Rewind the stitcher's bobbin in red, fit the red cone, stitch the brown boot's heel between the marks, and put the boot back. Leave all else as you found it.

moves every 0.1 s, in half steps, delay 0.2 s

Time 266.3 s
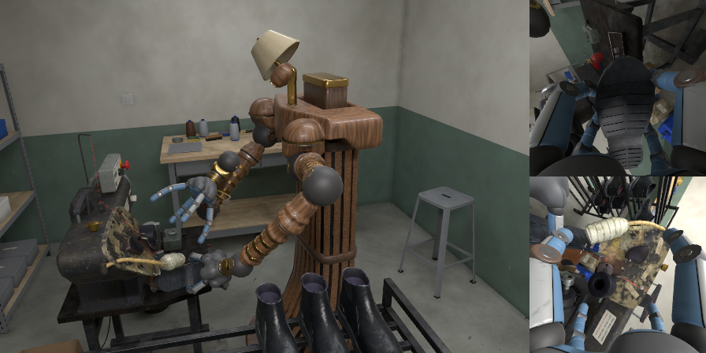C521 R417663571438553442432426505195t500390679i610500679m500610678r390500679e427701674 L430722578439548563562578500097t500575678i542492679m505458679r427505679e535609506

R490502559497474523500e484546589 Lt502468494m475546471
R491500563495472522500e492550596 Lt502468494
R492500560495472522500 Lt502468495
R491502557497472523500 Lt502468495r537471490
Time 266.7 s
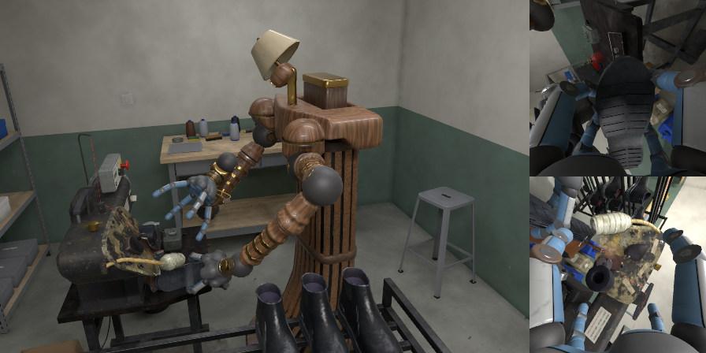C521 R416663579441545433442419497195t500390679i610500679m500610678r390500679e425707686 L430722578439548563562579500097t500575678i542492679m505458679r427505679e535609506

R491502557497472523500 Lt502468495
R490502559497470523500 Lt502468495
R490502561497470523500 Lt502468495
R490500561497472523500e554548588 Lt502468495
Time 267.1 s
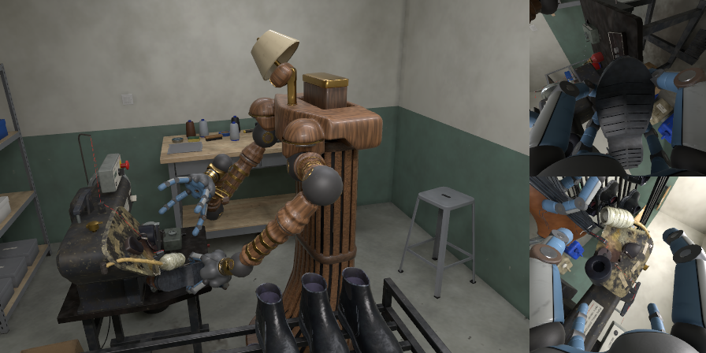C521 R415663591450533420459410488195t500390679i610500679m500610679r390500679e427718708 L430722578439548563562578500097t500575678i542492679m505458679r427505679e535609506

R490500559497472523500e577556565 Lt502468495
R491502557497472523500e583552550 Lt502468495
R488502560497472523500e565536553 Lt502468495
R484500565495472522500e544520560 Lt502468495
